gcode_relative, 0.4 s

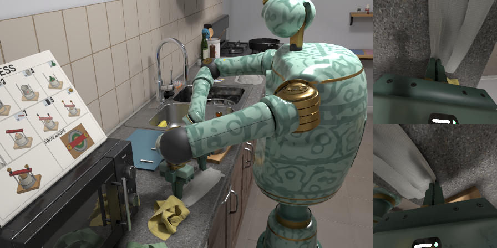R 345 -90 15, -10 -14 -99, 80 -60 0, 2. L 398 114 14, 0 1 -100, -93 38 1, 3. Base. Camera 128 1126 726, 20 -90 -39, -98 -21 -4

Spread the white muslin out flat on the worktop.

T1 G91 G1 X-2.8 Y3.6 Z32.5 A0.4 B-0.2 C0.7 S0.0
T2 G91 G1 X-1.9 Y0.2 Z29.2 A-0.1 B-0.3 C0.3 S4.3
